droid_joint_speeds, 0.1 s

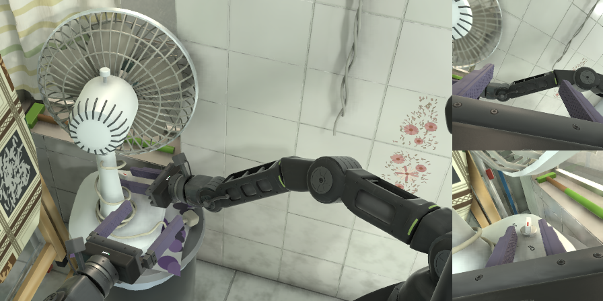R joints -1 96 12 45 152 23 -11, 824 64 481, 85 41 -33, 43 -90 -3, 38. L joints 83 31 56 118 50 61 60, 486 192 788, 41 -91 -7, -88 -41 25, 110. Torso joints 287. Camera -283 593 1928, 54 -40 -74, -58 -81 2

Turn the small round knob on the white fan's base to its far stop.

[-0.05, -0.34, -0.07, 0.41, 0.28, 0.06, -0.15, 0.65, 0.18, -0.24, 0.27, 0.03, 0.11, 0.09, 0.18, 0.00, -0.092]
